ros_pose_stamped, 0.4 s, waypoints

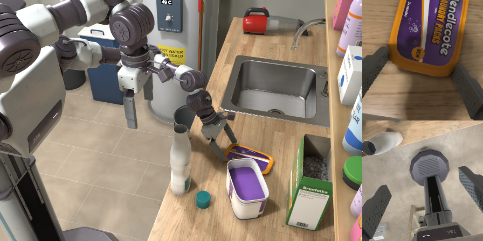R 446 -15 1356, 0 0 -100, 0 -100 0, 104. L 640 325 928, 56 -12 -82, -21 -98 0, 98. Camera 734 -656 1925, -21 72 -66, 96 27 -1
right_pose: {position: {x: 0.4461, y: -0.0149, z: 1.3556}, orientation: {x: 1.000, y: 0.000, z: -0.001, w: 0.001}}
right_gripper: {position: 0.1040}
left_pose: {position: {x: 0.6399, y: 0.3247, z: 0.9284}, orientation: {x: 0.948, y: -0.102, z: 0.298, w: 0.032}}
left_gripper: {position: 0.0979}

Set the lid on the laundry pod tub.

right_pose: {position: {x: 0.4460, y: -0.0149, z: 1.3556}, orientation: {x: 1.000, y: 0.000, z: -0.001, w: 0.001}}
left_pose: {position: {x: 0.6391, y: 0.3251, z: 0.9583}, orientation: {x: 0.948, y: -0.102, z: 0.299, w: 0.031}}
left_gripper: {position: 0.0900}
